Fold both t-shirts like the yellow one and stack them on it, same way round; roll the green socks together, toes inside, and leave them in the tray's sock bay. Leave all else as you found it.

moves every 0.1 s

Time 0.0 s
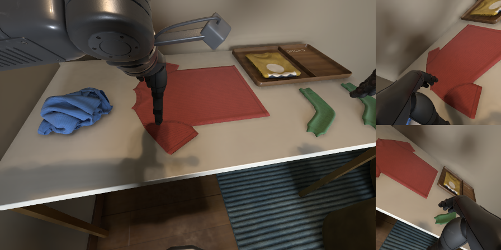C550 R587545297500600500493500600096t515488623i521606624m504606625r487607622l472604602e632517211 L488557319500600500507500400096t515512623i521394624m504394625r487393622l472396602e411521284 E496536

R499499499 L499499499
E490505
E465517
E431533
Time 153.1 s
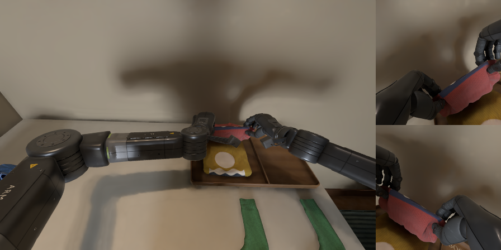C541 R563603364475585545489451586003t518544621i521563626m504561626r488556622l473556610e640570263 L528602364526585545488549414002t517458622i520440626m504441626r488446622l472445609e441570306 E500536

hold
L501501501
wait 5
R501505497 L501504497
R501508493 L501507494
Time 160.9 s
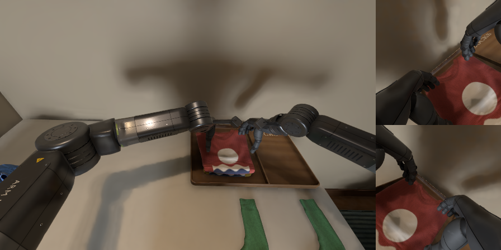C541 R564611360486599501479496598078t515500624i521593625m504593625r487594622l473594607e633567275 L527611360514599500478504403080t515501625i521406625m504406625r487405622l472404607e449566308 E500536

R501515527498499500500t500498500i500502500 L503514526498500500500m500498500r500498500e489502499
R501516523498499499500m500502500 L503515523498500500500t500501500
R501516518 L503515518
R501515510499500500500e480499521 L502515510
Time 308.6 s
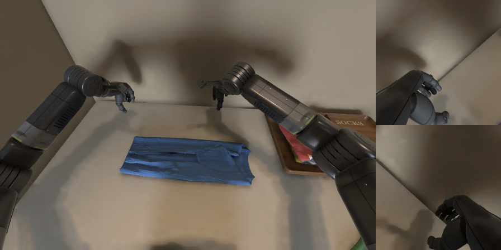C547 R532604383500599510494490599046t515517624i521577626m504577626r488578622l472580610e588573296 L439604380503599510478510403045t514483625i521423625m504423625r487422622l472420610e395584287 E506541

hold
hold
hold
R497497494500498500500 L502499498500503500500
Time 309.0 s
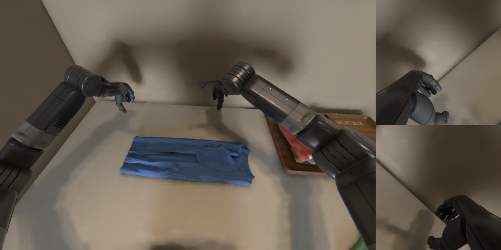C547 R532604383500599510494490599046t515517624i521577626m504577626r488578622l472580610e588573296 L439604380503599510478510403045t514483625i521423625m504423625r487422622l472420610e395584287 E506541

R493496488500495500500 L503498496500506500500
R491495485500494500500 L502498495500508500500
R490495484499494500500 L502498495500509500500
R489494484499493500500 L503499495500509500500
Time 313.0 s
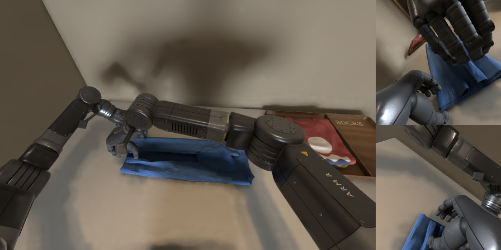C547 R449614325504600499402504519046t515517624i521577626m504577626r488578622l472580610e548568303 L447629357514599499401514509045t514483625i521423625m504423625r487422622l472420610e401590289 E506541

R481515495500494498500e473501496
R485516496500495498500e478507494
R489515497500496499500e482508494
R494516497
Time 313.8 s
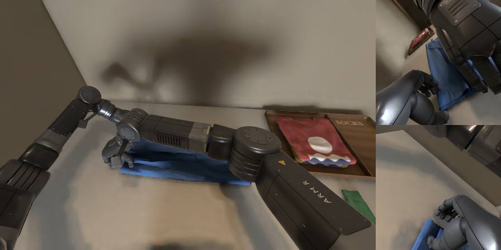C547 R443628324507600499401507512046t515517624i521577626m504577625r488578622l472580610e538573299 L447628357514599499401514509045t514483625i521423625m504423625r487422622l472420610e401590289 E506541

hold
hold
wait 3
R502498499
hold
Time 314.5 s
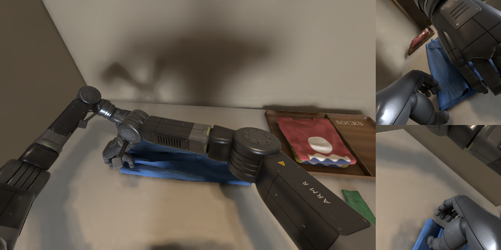C547 R443628324507600499401507512046t515517624i521577626m504577626r488578622l472580610e538574299 L447628357514599499401514509045t514483625i521423625m504423625r487422622l472420610e401590289 E506541

hold
hold
R501503499 L501503499
R502507500 L502507498
R502510500 L503510498
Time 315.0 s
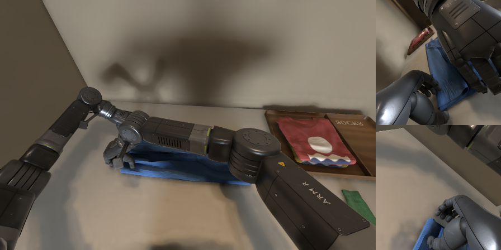C547 R443630324507600499401507512046t515517624i521577626m504577626r488578622l472580610e538575299 L447630357514599499401514509045t514483625i521423625m504423625r487422622l472420610e402591289 E506541

R502508500 L503508498
R501505499 L502505499
hold
Lt501500500
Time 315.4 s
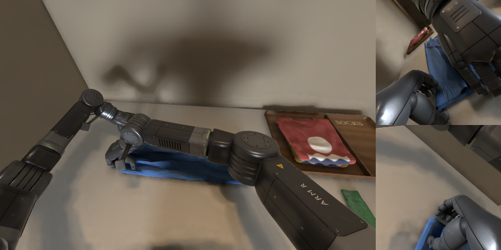C547 R443632325506600499401506512046t515517624i521577625m504577625r488578622l472580610e538576299 L447631358514599499401514509046t515484624i521423625m504423625r487422622l472420610e402591290 E506541

hold
L501504498
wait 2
R502500499t501504500i500499500m500499500r500495500l500496500 L502504498t500498500i500501500m500501500r500504500l500504500
R503500499t501509499i500496499m500498499r500494500l500494500 L503504498t501492499i500504499m500502499r500506500l500506500
R504500499t501516497i500492499m500496499 L504504498t501484498i500508499m500504499
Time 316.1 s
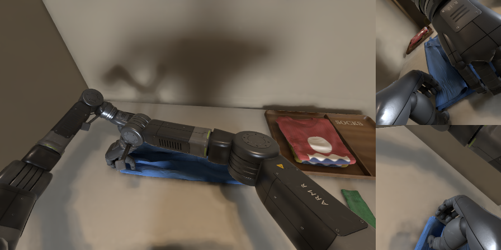C547 R444632325506600499401506512042t515519624i521576625m504576625r488574622l472576610e538576299 L447631358513599499401513509044t515483624i521424625m504424625r487425622l472424610e402591290 E506541

R504500499t501516497i500492499m500496499r500497500l500497500 L505504498t501483497i500508499m500504499r500504500l500503500
R504500499t501518495i500490498m500494499r500497500l500497500 L505503498t501480495i500510498m500506499r500503500l500503500
R503499499t502517495i500490498m500493499r500496500l500496500 L504501498t501483495i500510498m500508499r500504500l500505500
R503499499t501513496i500492498m500494499r500496500l500496500 L503499498i500509498m500507499r500505500l500505500
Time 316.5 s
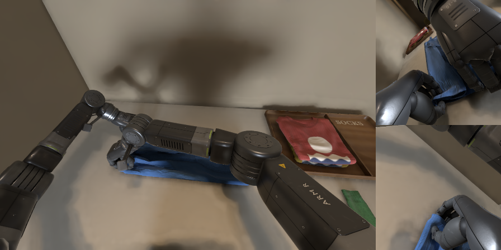C547 R445632324507600499401507512013t516539620i521564623m504570624r488570622l472572610e539576299 L448632357514599499401514509013t516461620i521436623m504431624r487430622l472429610e402592289 E506541

R503499499t501509498i500493499m500494499r500496500l500495500 L503499498t501492499i500507499m500506500r500505500l500505500
R503499499i500494499m500495500r500496500l500495500 L503499498t501495499i500506499m500505500r500505500l500505500
R503499499t500505499m500496500r500496500 L503499499t501495499i500506499m500505500r500505500l500505500
R503499499t500506498i499493499m500496500r500496500l501496499 L503499499t501493498i499507499m500505500r500505500l500505500
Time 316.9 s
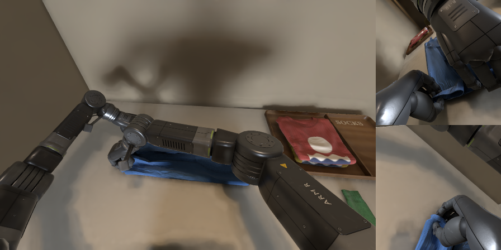C547 R446632324506600499401507512003t517545619i521561623m504564623r488565622l472567610e541576299 L449632357514599499401514509003t517456619i521440623m504437624r487436622l472434610e403592289 E506541

R503499499t500507498m500496500r500496500 L503500499i499508499
R503499498t501508497i500492498m500496499r500497500l500497500 L504500499t500492497i499509498m500504499r500503500l501503500
R504499498t501509497i500491497m500496499r500497500l500497500 L504500499t501490496i500510497m500505498r500503500l501503500
R504499499r500497500l500497500 L504500499t501489496m500504499r500503500
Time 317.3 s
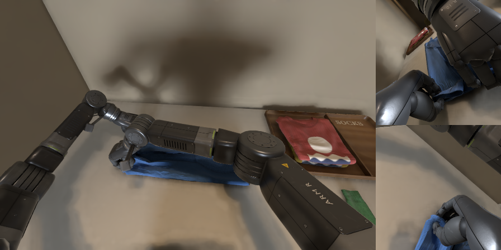C547 R447632324506600499401506512001t517545620i521560624m504561624r488560622l472562609e542577299 L450632357514599499401514508001t517457620i520441624m504441624r487441622l473439610e403592289 E506541

Rt501510496i500490497m501496499 Lm500504499l500502500
R503499499r500498500l500498500 L503500498t501488496i499510497r500502500l500502500
R503499499m500495499 L504500498i499511497m501504499
R504499499i499489497 Lm501504499r500502500
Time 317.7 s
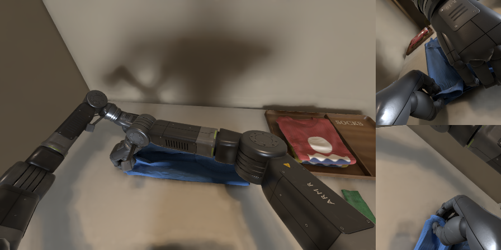C547 R448632324506600499401507512000t517545620i521560624m504561624r488558622l472559609e543577300 L451632357514599499401514508000t517456621i520441625m504442624r487444622l473442610e403593289 E506541

R503499499t500511496r500499500 L504501499t501487495i500512496m500505499r500502500l500502500
Rl500499500
Rt501512495i499488496m501495498r500498500 Lt501486494i500513495m500506498
R501500499t501513495m501494498l500498500 Lr500501500l500501500
hold
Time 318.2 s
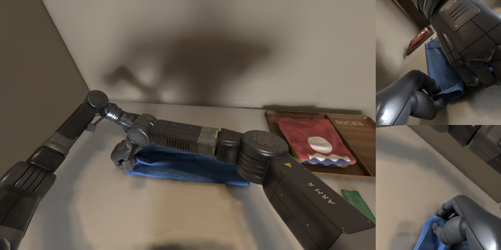C547 R448632324506600499401507512000t517545621i520560625m504560625r488556622l472558609e543577300 L452632357514599499401514509000t517456621i522441625m504443624r487446622l473444610e403593289 E506541

Rr500499500 Lr500501500
Rt501513494i500487495l500499500
Rm500493497r500499500
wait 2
R504494499 L503495498500500501500
R507487498 L506489498
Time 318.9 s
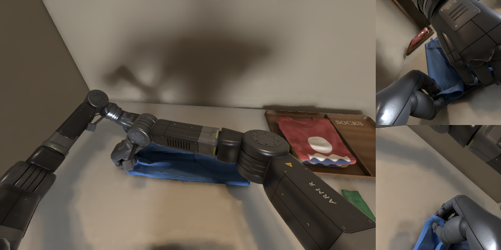C547 R449631324507600499401507512000t517545621i521560625m504559625r488555622l472556609e544576300 L453631357514599499401514508000t517456621i522441625m504444624r487447622l473444610e404593289 E506541

R509482498500500501500e511490505 L508483499500500502500l500501500
R510481498500500502500 L510481499500500502500t500485494e499491505
R511481497500500502500 L511480498500500502500
R513481497500500502500 L513480498501500502500i498514495r500501500
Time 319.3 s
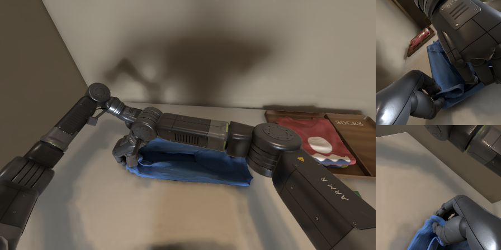C547 R453624323504600499401504512000t517545621i521560625m504559625r488555622l472556609e549573302 L456624357511599499401511508000t518456622i522441625m504444624r487447622l473445610e403590291 E506541

R515481497500500502500 L515481498m500505498
R518482498500500502500 L518481498500500502500i499515495
R521482498501500502500 L520482497500500503500t501485493l500501500
R523482497501500503500 L523482497m501505498r500501500
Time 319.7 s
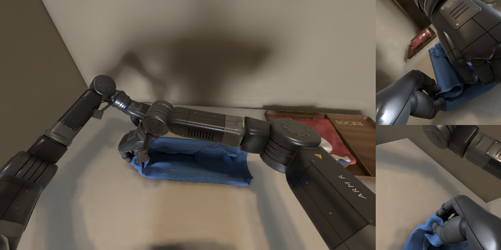C547 R460617323501600500401501512000t517545621i521560625m504559625r488555622l472556609e558571303 L463617356508600499401508508000t517456622i521441626m503445624r487448622l473446610e405588293 E506541

R524483497500500503500 L525483497500500502500i499515494
R526485497500500503500 L526484497500500503500t500484493
R527487497500500503500 L526486497501500503500
R527488496 L527488496501500503500
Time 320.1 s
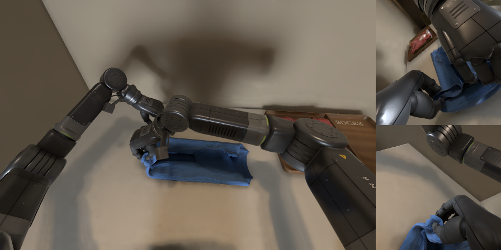C547 R470611322497600501401497513000t517545621i521560625m504559625r488555622l472556609e569570302 L473612355504600500400504509000t518456622i522441626m504445624r487449622l473446610e409586297 E506541

R526490496500499502500e527497496 L527490497500500503500
R526491497500499503500e527497495 L527491496500500503500
R526493497500500503500 L525492497500500503500
R526493497500500503500 L525492497
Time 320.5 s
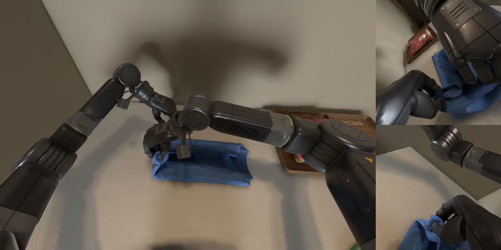C547 R479608321493600501401493512000t517545621i521560625m504559625r488555622l472556609e580569300 L483608354500600500400500509000t518456622i522441626m504445624r487449622l473446610e415585301 E506541

R524494497500500503500 L525494497501500502500
R524495497 L524495497501500503500
R522496497500500502500 L523496497
R521496497500500502500 L521496497500500502500
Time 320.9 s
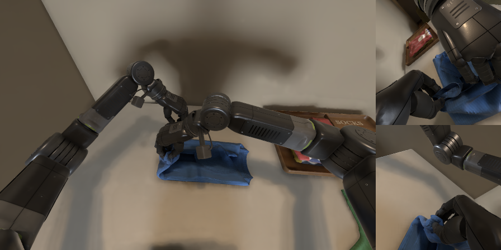C547 R488607320490599501401490512000t517545621i521560625m504559625r488555622l472556609e590570296 L492607353497600500400497509000t517456622i522441626m504445624r487449622l473446610e421584304 E506541

R519498497500500502500 L519497497500500502500
R517498497500500502500 L517498497
R511499498 L510499498500500501500
hold
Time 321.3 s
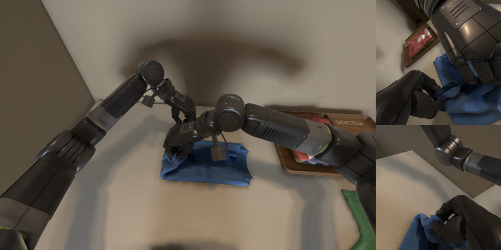C547 R494606319487599501402487512000t517545621i521560625m504559625r488555622l472556609e596571293 L497607353495600500401495509000t517456622i522441626m504445624r487449622l473446610e425583306 E506541

hold
hold
hold
hold
R499499500
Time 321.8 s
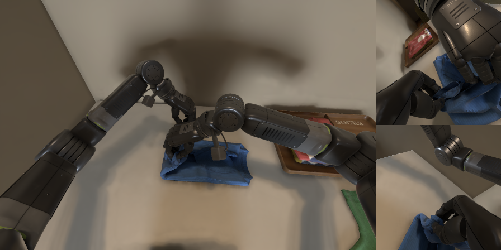C547 R494606320488599501401488512000t517545621i521560625m504559625r488555622l472556609e596571293 L497607353495600500401495509000t517456622i522441626m504445624r487449622l473446610e426583306 E506541

hold
hold
hold
hold
R507499498501500501500 L506499498500500501500
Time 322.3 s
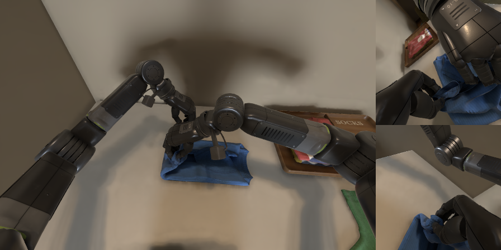C547 R494606320488599501401488512000t517545621i521560625m504559625r488555622l472556609e596571293 L497607353495600500400495509000t517456622i522441626m504445624r487449622l473446610e426583306 E506541

R513500497 L513499497
R519500497500500502500 L519499497501500502500
R520500497500500502500 L521499497501500502500
R522501497500500502500 L521500496501500502500
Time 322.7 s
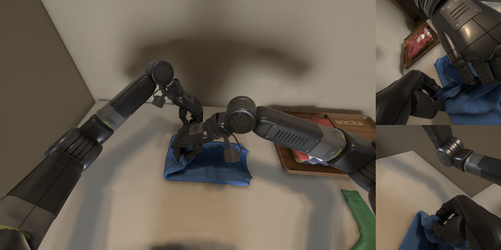C547 R501607319485599502402485512000t517545621i521560625m504559625r488555622l472556609e602572289 L504607352492600501401492509000t517456622i522441626m504445624r487449622l473446610e430583308 E506541

R522501497500500502500e521500485 L522501496500500502500
R523502496500500502500 L523502497500500502500
R525502496501500502500i499486495 L525502497500500502500
R526503496500500503500 L525503496501500503500
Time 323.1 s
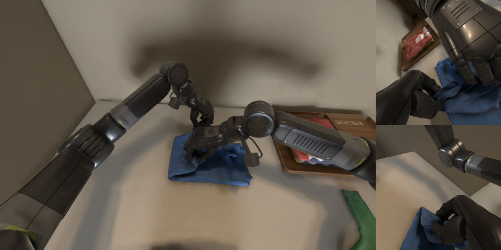C547 R510608318482598502402482512000t517545621i521560625m504559625r488555622l472556609e610573283 L513608351489599500401489509000t517456622i522441626m504445624r487449622l473446610e438582310 E506541

R526504496500500503500 L526503495501500503500
R526505496500500503500t501514494 L526504496501500503500
R526505496501500503500 L526504496500500503500
R526507496501500503500 L525506496501500503500
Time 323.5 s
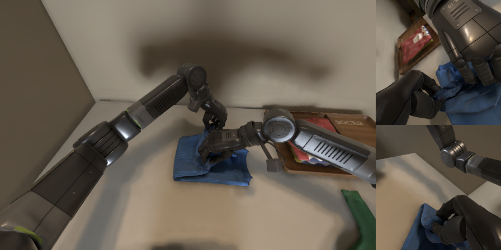C547 R521610317478597503403477512000t517545621i521560625m504559625r488555622l472556609e618575274 L524610350484599501402484508000t517456622i522441626m504445624r487449622l473446610e447580311 E506541

R526509496500500503500r500499500 L525508496501500503500
R525511496500500503500l500499500 L525510496501500503500
R524511497500500503500 L524511496500500503500e525494500
R522512497500500503500 L522512496500500503500e523493500
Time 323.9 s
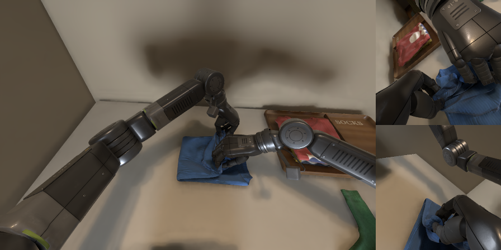C547 R531615316473596503404473512000t517545621i521561626m504559625r488554622l472556609e624576264 L534615349480598501402480508000t517456622i522441626m504445624r487449622l473446610e457579311 E506541

R521512497501500503500 L521511497501500503500e522491500
R520512497501500503500 L520511497501500503500e521490499
R518512497500500503500 L519510497501500503500e520488499
R516512497500500503500 L516510497e519489500
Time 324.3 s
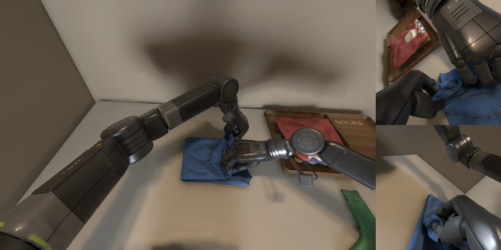C547 R538620315469595504406468512000t517546621i521561626m504559625r488554622l472555609e627578257 L542620348475597502404475508000t517456622i522441626m504445624r487449622l473446610e465575311 E506541

R514512497 L515511497500500502500e519489498
R513511498500500502500 L513509498500500502500e518489498
R511510498 L512508498e517490497
R506506498 L507504498501500501500e511494498
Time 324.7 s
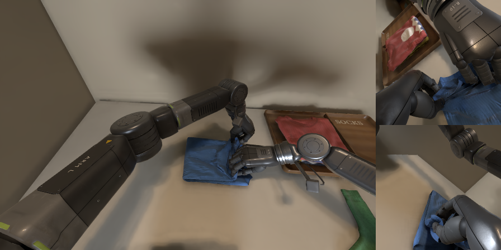C547 R544625314466594504407466512000t517546621i521561626m504559625r488554622l472555609e629579252 L547624347473596502404473508000t517456622i522441626m504445624r487449622l473446610e472571310 E506541

R501501499501500500500 L502501498
hold
hold
hold
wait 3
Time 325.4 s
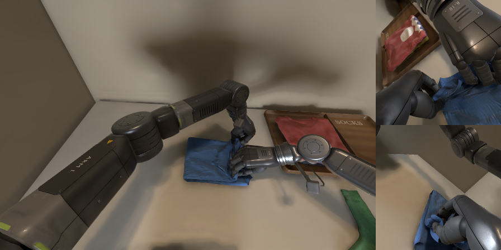C547 R544625314466594504407466512000t517546621i521561626m504559625r488554622l472555609e629579252 L547624347472596503404472508000t517456622i522441626m504445624r487449622l473446610e472570310 E506541

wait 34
R500500499500500498500 L500500499499500498500
R501502499499500496500 L501502499499500496500e496501501
R502502499499500493500t500508497i499489497m500495499r500502500l500502500 L502503499499500492500t500490495i499511496m500502499r500498500l500498500e490501503
R503501499499500491500t499496501i500496499m500499500r500506500l500506500 L503501499500500489500t498501500i499504498m500498500r500494500l500495500
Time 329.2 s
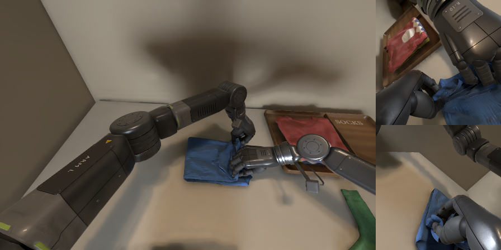C547 R544626314471596503405471512000t517545621i521561626m504559625r488554622l472556609e629578253 L548625347477597501403477508000t517456622i522441626m504445624r487448622l473446610e470570310 E506541

R505499499499500488500t498486503i500502500m500504500r500509500l500508500 L505500498499500486500t498512502i499496500m500492501r500489500l500492500e482504504
R506500499498500486500t498488503i500501500m500502500r500505500l500505500 L506500497499500485500t498510502i500499500m500495501r500493500l500494499e482504504
R508500499498500485500t498485502i500506500m500506500r500507500l500507500 L508500497499500485500t498515502i500492500m500491501r500491500l501493500e485504503
R511500499498500485500t499495501i500502500m500502500r500502500l500503500 L510500496499500485500t499505501i500498500m500497500r500497500l500495500e489507501
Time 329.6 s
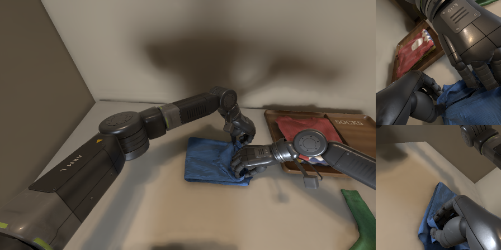C547 R548626314488599501401488512015t515532625i521562626m504562625r488562622l472564609e629575256 L552625347497600501400497509014t515468624i521439625m504438625r487438622l473438609e463572312 E506541

R513501498499500486500t500495500i500505500m500505500r500505500l500505500 L512501495498500486500t500506500i500494500m500495500r500494500l500493500e493508499
R514501498499500487500t501500500i500502500m500501500r500502500l500502500 L513500496499500487500t500501500i500498500m500498500r500498500l499496500e497509498
R514501497499500490500t500497500i500504500m500504500r500504500l500504500 L515499496499500489500t500504500i500496500m500496500r500496500l500495500e502507498
R514498498499500492500t500499500i500501500m500501500r500502500l500502500e502491501 L515497497499500491500t500502500i500498500m500498500r500498500l500498500e505503498
